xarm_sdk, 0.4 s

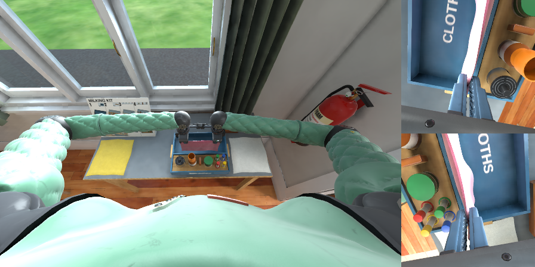R 534 -91 181, 0 0 -100, 100 0 0, 6. L 533 91 183, 0 0 -100, -100 0 0, 6. Base. Head 0 57. Camera 133 -1 902, 53 0 -85, 0 -100 0
right.set_servo_cartesian([533.6, -91.0, 181.5, 179.8, 0.1, 90.2])
right.set_gripper_position(46)
left.set_servo_cartesian([532.5, 90.9, 182.7, -179.9, 0.3, -89.8])
left.set_gripper_position(48)
base.move(0.0, 0.0, 0.0)
head.move(-0.1, 57.2)

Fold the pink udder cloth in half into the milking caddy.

right.set_servo_cartesian([527.5, -89.6, 151.2, 179.7, 0.2, 90.2])
right.set_gripper_position(55)
left.set_servo_cartesian([526.2, 92.1, 153.0, -179.8, 0.1, -89.8])
left.set_gripper_position(57)
head.move(0.0, 57.2)
